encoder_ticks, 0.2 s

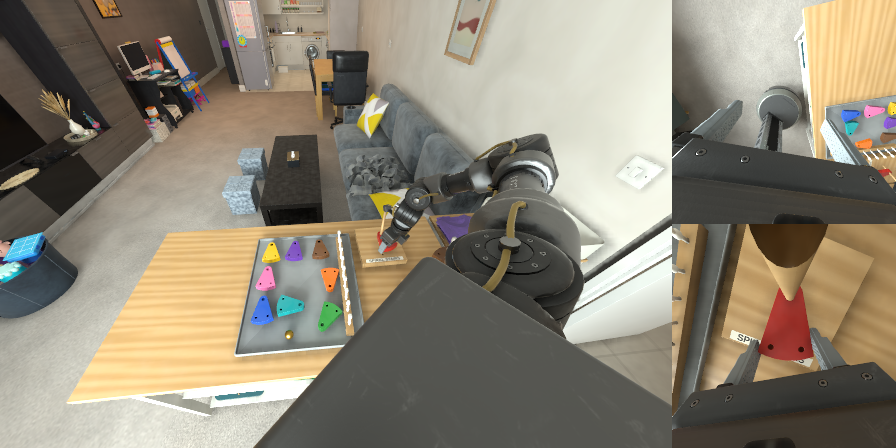R joints 72 84 -113 98 -37 -11 105, 362 -599 77, 21 -2 -98, -9 -100 0, 67. L joints 136 40 -124 120 -72 29 -170, 450 299 429, 0 0 -100, 44 -90 0, 110. Torso joints 917. Base. Head -45 45. Camera 107 -58 756, 50 -50 -71, -71 -71 0
2863,3005,762,3166,1625,1929,3246,67,3601,2506,642,3411,1228,2378,116,110,917,0,0,2048,1536,2559

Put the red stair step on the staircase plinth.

2837,2987,753,3145,1661,1931,3244,51,3601,2505,642,3410,1228,2378,115,110,917,0,0,2048,1537,2559
